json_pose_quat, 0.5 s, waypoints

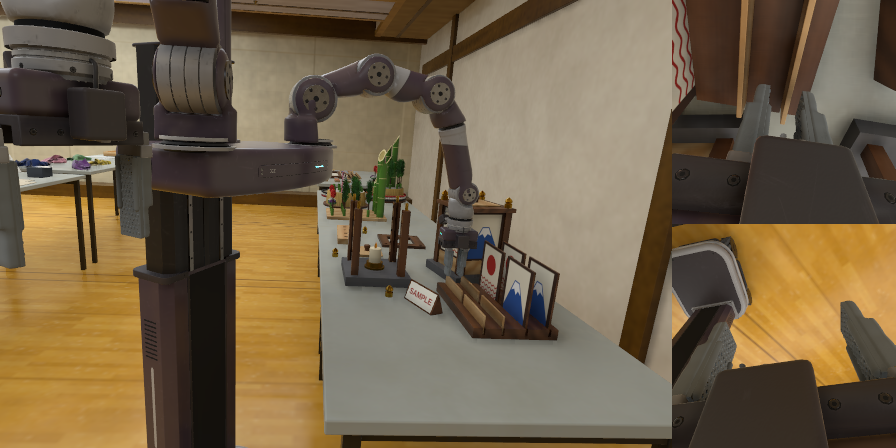R 239 -498 350, 0 0 -100, 0 -100 0, 94. L 393 451 77, 0 0 -100, -87 -49 0, 25. Base. Camera 570 -701 443, -42 88 -22, 89 44 5
{"right": {"position": [0.239, -0.498, 0.350], "rotation": [0.000, -1.000, 0.000, 0.001], "gripper": 0.094}, "left": {"position": [0.393, 0.451, 0.077], "rotation": [0.002, -0.863, 0.505, 0.001], "gripper": 0.025}, "base": [0.000, 0.000, 0.000]}

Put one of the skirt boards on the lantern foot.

{"right": {"position": [0.239, -0.499, 0.349], "rotation": [0.001, -1.000, 0.000, 0.001]}, "left": {"position": [0.392, 0.442, 0.056], "rotation": [0.002, -0.862, 0.507, 0.001]}}
